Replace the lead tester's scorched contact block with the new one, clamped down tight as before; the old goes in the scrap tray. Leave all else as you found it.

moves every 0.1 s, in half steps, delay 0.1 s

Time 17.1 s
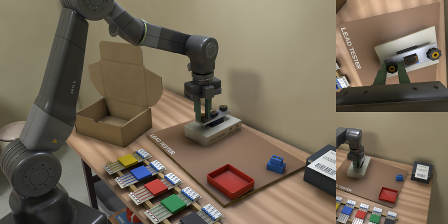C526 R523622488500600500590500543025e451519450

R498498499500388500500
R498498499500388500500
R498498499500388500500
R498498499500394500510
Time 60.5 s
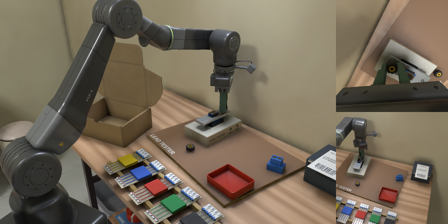C526 R542622504500600500483500401025e466533462

R498498499502394501500
R498498499502396501500
R498498499502396501500
R498498499502394501500
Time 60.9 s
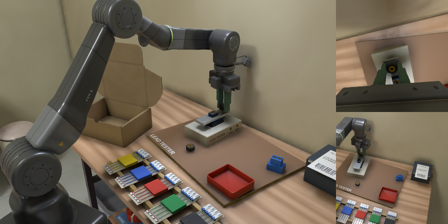C526 R542622504500600499558499418025e466533462

R498498499502394501500
R498498499502394501500
R498498499501394503500
R498498499501394503500
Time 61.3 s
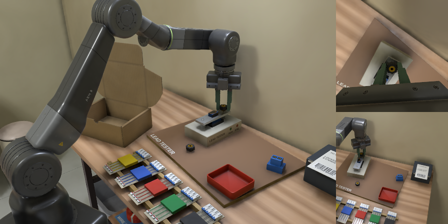C526 R542622504501600500599499484025e466532462

R498498499500394500500
R498498499500394500500
R498498499500394500500
R498498499500394500500
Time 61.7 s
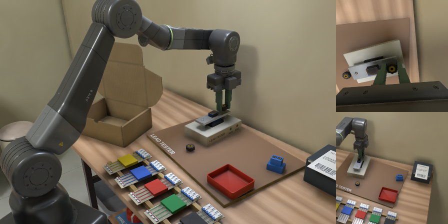C526 R542622504500600500580500559025e466533462

R498498499500394500500
R498498499500400500510
R498498499500432500508
R498498499500466500500
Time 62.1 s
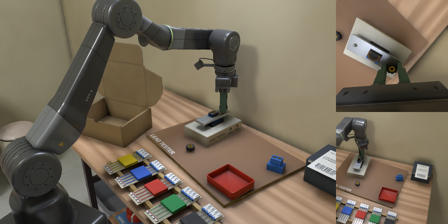C526 R542622504500600500516500599025e466533462

R498498499500486500500
hold
hold
hold
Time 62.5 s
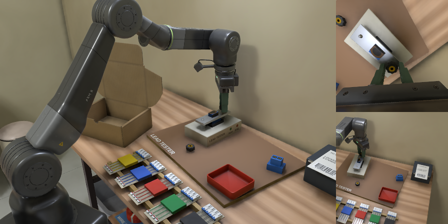C526 R542622504500600500499500600033e466533462

hold
R496498498500544500500
R496498498500588500500
R498498499500602500500
R498498499500602500500
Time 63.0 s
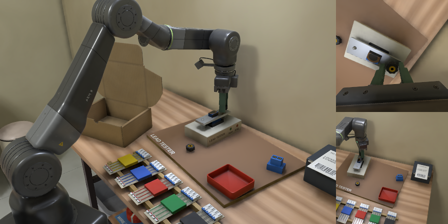C526 R542622504500600500540500592033e466533462

R497498501500604500500
R497498501500604500500
R498498499500604500500
R498498499500604500500
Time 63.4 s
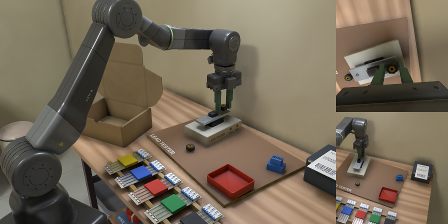C526 R542622504500600500593500537033e466533462

R496498498498604499500
R496498498498604499500
R498498499500604500500
R498498499500604500500
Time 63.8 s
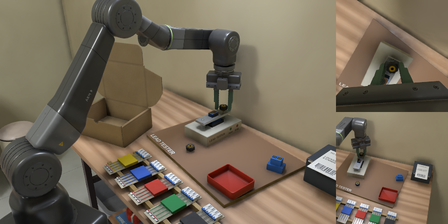C526 R542622504500600500592500461033e466532462

R498498499500602500500
R498498499500602500500
R498498499500604500500
R498500499500604500500
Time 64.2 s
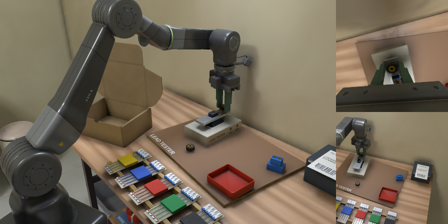C526 R542622504500600500539500408033e466533462

R497498501500604500500
R498498499500604500500
R496498498500604500500
R496498498500598500487
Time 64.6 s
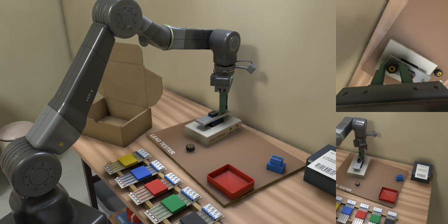C526 R542622504500600500463500407033e466533462

R498498499500566500500
R498498499500532500500
R498498499500512500500
hold
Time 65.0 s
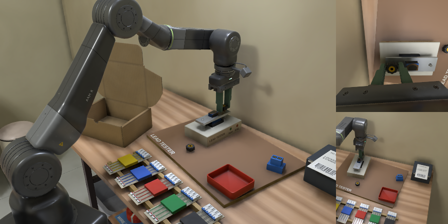C526 R542622504499600500428500431025e466533462

hold
R496498498500492500500
R496498498500458500493
R496498498500418500504
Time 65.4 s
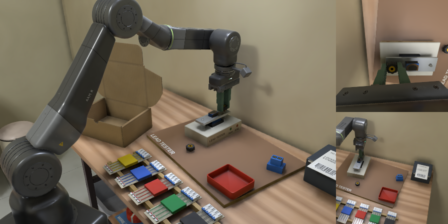C526 R542622504499600500432500427025e466533462

R496498498500400500500
R496498498501396498500
R496498498501394498500
R496498498500394500500
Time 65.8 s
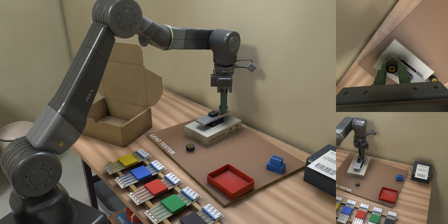C526 R542622504500600500498500400025e466533462

R496498498500394500500
R498498499502394501500
R496498498502396501500
R496498498502396501500
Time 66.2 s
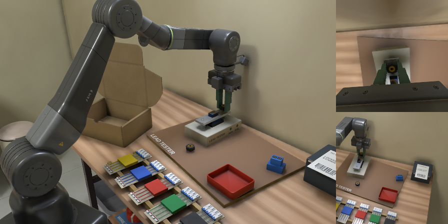C526 R542622504500600500569500428025e466533462

R496498498502396501500
R496498498502396501500
R496498498500398500500
R496498498500398500500
